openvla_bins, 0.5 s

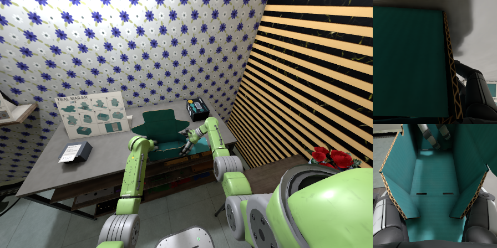R -39 144 839, -75 56 35, -19 -69 70, 126, tips 19 -72 147, 18 71 147, -18 65 149, -18 -65 150. L -244 149 823, -10 19 98, -98 15 -13, 46, tips 19 25 147, 18 -38 149, -18 -26 147, -18 24 147. Base. Camera 1523, 0 -71 -70

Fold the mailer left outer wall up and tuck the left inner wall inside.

128 128 127 128 128 128 226 127 127 127 129 128 128 129 129 128 129 128 128 126 123 126 139 132 122 75 128 119 128 128 132 128 128 128 128 128 119 128 128 128 128
